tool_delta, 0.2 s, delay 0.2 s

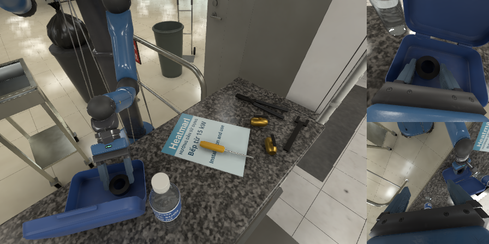R -437 131 337, 0 100 0, 100 0 -6, 94. L -204 486 235, 22 67 -71, -96 0 -29, 59. Camera 1538, -2 72 70, 100 3 0

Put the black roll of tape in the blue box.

R500500500 L497499502500500500490
